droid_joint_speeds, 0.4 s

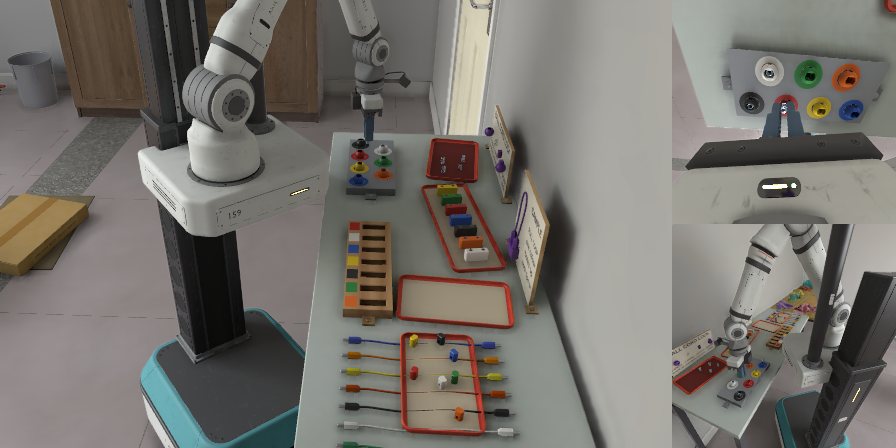R joints -99 34 122 -1 25 38, -6 434 80, 1 0 -100, 88 -47 1, 8. Torso joints 522. Base. Camera 1222 -523 846, -68 47 -56, 57 82 0

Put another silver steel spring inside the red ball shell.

[-0.04, 0.04, 0.09, 0.00, -0.13, 0.05, 0.93, 0.000, 0.000, 0.000, 0.000]
